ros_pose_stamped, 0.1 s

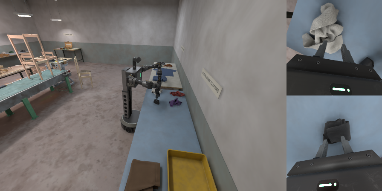R 512 -137 82, -3 17 -99, -15 97 17, 42. L 466 233 140, 1 0 -100, 60 -80 1, 46. Base. Camera 811 -1887 1180, -26 82 -50, 95 31 2
right_pose: {position: {x: 0.5124, y: -0.1367, z: 0.0815}, orientation: {x: 0.076, y: -0.993, z: -0.085, w: 0.007}}
right_gripper: {position: 0.0422}
left_pose: {position: {x: 0.4660, y: 0.2334, z: 0.1403}, orientation: {x: 0.949, y: 0.316, z: 0.004, w: 0.003}}
left_gripper: {position: 0.0460}
base: {forward: 0.0000, left: 0.0000, turn_left: 0.000}

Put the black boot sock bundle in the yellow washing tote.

right_pose: {position: {x: 0.5124, y: -0.1358, z: 0.0823}, orientation: {x: 0.076, y: -0.993, z: -0.085, w: 0.007}}
left_pose: {position: {x: 0.4660, y: 0.2336, z: 0.1403}, orientation: {x: 0.947, y: 0.320, z: 0.004, w: 0.003}}
